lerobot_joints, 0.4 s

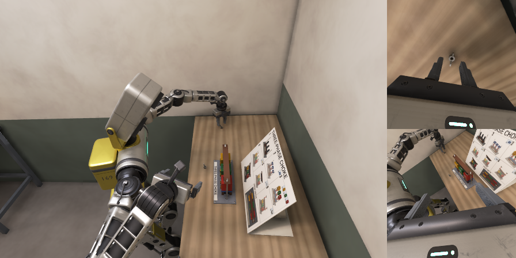R joints 93 109 -45 128 -30 79 -17, 245 -264 394, 38 72 -58, 83 -54 -13, 110. L joints 89 42 -108 42 -76 77 107, 565 432 46, -1 0 -100, 95 31 -1, 40. Torso joints 420. Base. Camera 251 -742 988, 8 77 -63, 98 -16 -8
{"right_j1.pos": 93.2, "right_j2.pos": 109.5, "right_j3.pos": -44.7, "right_j4.pos": 127.6, "right_j5.pos": -29.7, "right_j6.pos": 78.8, "right_j7.pos": -17.2, "right_grip.pos": 100, "left_j1.pos": 89.1, "left_j2.pos": 41.6, "left_j3.pos": -108.2, "left_j4.pos": 41.6, "left_j5.pos": -76.0, "left_j6.pos": 77.4, "left_j7.pos": 106.6, "left_grip.pos": 36, "t1.pos": 420.4, "forward.pos": 0.0, "left.pos": 0.0, "turn_left.pos": 0.0}

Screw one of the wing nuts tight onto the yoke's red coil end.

{"right_j1.pos": 93.2, "right_j2.pos": 109.5, "right_j3.pos": -44.7, "right_j4.pos": 127.6, "right_j5.pos": -29.7, "right_j6.pos": 78.8, "right_j7.pos": -17.3, "right_grip.pos": 100, "left_j1.pos": 86.7, "left_j2.pos": 40.5, "left_j3.pos": -108.0, "left_j4.pos": 39.5, "left_j5.pos": -75.7, "left_j6.pos": 75.7, "left_j7.pos": 106.1, "left_grip.pos": 36, "t1.pos": 420.4, "forward.pos": 0.0, "left.pos": 0.0, "turn_left.pos": 0.0}
